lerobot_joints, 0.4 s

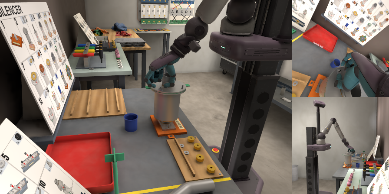R joints -67 45 -33 120 49 -7 2, 449 223 183, 0 0 -100, 100 -8 0, 15, tips 17 25 107, 18 68 108, 6 43 72, -10 41 62, -22 40 56. Torso joints 781. Base. Camera 601 894 469, -14 -90 -42, -99 14 2
{"j1.pos": -66.7, "j2.pos": 45.4, "j3.pos": -33.1, "j4.pos": 119.6, "j5.pos": 49.2, "j6.pos": -6.9, "j7.pos": 1.8, "grip.pos": 16, "thumb_x.pos": 17.0, "thumb_y.pos": 25.5, "thumb_z.pos": 106.5, "index_x.pos": 17.5, "index_y.pos": 68.4, "index_z.pos": 107.7, "middle_x.pos": 6.4, "middle_y.pos": 42.9, "middle_z.pos": 72.2, "ring_x.pos": -9.9, "ring_y.pos": 41.0, "ring_z.pos": 62.5, "little_x.pos": -21.9, "little_y.pos": 39.7, "little_z.pos": 55.7, "t1.pos": 780.5, "forward.pos": 0.0, "left.pos": 0.0, "turn_left.pos": 0.0}

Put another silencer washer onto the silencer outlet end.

{"j1.pos": -73.3, "j2.pos": 44.9, "j3.pos": -40.8, "j4.pos": 120.0, "j5.pos": 51.9, "j6.pos": -1.7, "j7.pos": 1.5, "grip.pos": 16, "thumb_x.pos": 17.0, "thumb_y.pos": 25.8, "thumb_z.pos": 106.6, "index_x.pos": 17.5, "index_y.pos": 69.0, "index_z.pos": 108.1, "middle_x.pos": 6.4, "middle_y.pos": 43.7, "middle_z.pos": 73.6, "ring_x.pos": -9.9, "ring_y.pos": 40.7, "ring_z.pos": 64.9, "little_x.pos": -21.8, "little_y.pos": 39.7, "little_z.pos": 58.1, "t1.pos": 780.5, "forward.pos": 0.0, "left.pos": 0.1, "turn_left.pos": 0.0}
